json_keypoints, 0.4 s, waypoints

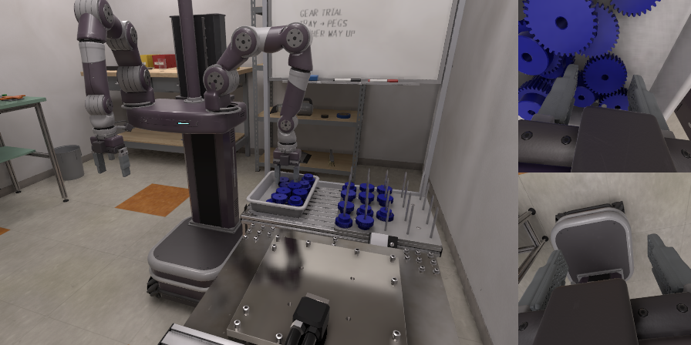R 333 -105 131, 0 0 -100, 0 -100 0, 94. L 47 430 39, 0 0 -100, 2 -100 0, 59. Base. Camera 1087 691 524, -87 -31 -39, -33 94 -2
{"right": {"points": [332.7, -105.3, 251.3, 332.5, -48.4, 131.2, 332.6, -162.4, 131.3]}, "left": {"points": [47.2, 429.6, 159.4, 47.9, 389.9, 39.4, 46.1, 469.1, 39.3]}, "base": [0.0, 0.0, 0.000]}

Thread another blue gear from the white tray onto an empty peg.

{"right": {"points": [333.0, -105.8, 250.7, 332.8, -48.8, 130.7, 332.9, -162.8, 130.7]}, "left": {"points": [47.3, 429.0, 143.3, 48.0, 389.9, 23.2, 46.1, 469.1, 23.5]}, "base": [0.2, 0.1, -0.001]}
